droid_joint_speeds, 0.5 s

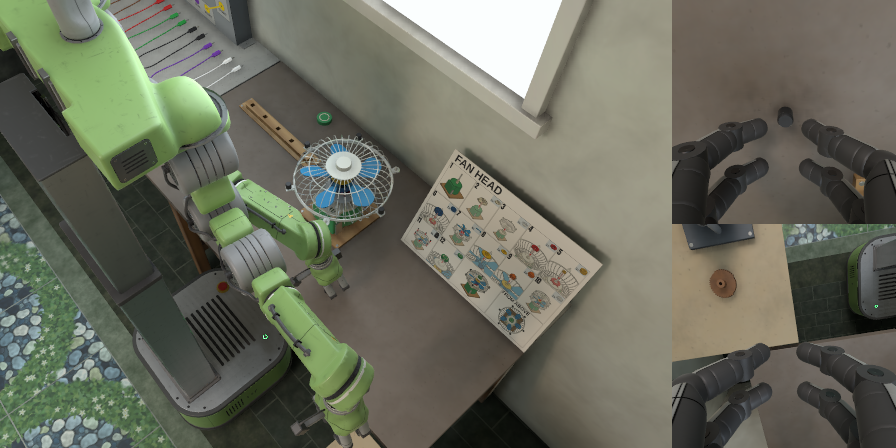R joints 98 2 89 25 114 155 -66, 15 -662 268, 0 0 -100, 13 99 0, 20, tips 19 -18 146, 18 18 147, -18 19 147, -18 -18 147. L joints -76 35 16 38 21 -101 9, 260 -351 42, 19 -3 -98, 17 99 0, 27, tips 19 21 147, 18 -21 146, -18 -21 146, -18 21 146. Torso joints 784. Base. Camera -165 -854 1350, 35 40 -84, 75 -66 0

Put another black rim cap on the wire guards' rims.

[0.00, 0.00, 0.00, 0.00, 0.00, 0.00, 0.00, 0.84, 0.000, 0.000, 0.000, 0.000, 0.000, 0.000, 0.000, 0.000, 0.000, 0.000, 0.000, 0.000, 0.01, 0.09, -0.12, -0.10, -0.08, 0.17, -0.06, 0.79, 0.000, 0.000, 0.000, 0.000, 0.000, 0.000, 0.000, 0.000, 0.000, 0.000, 0.000, 0.000, 0.000, 0.000, 0.000, 0.000]
